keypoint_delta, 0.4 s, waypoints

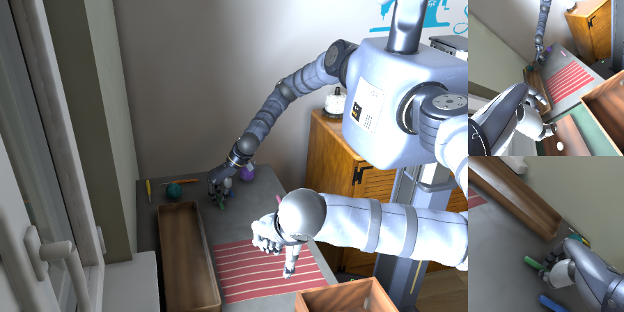R -57 826 1119, 0 100 0, -97 0 -26, 0, tips 15 36 124, 16 59 126, 6 44 71, -10 40 63, -21 39 57. L 87 558 561, 0 100 0, 23 0 -97, 28, tips 15 -17 124, 15 -76 125, 6 -44 75, -10 -40 66, -21 -39 60. Base. Camera 842, 0 50 86, 100 1 0

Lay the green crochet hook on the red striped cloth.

R505445489497500499505500501t501512496i502488496m500500496r500500496l501500497 L500500500500500496498500505t500501500i500500500m500500500r500500499l500500500 B500500500
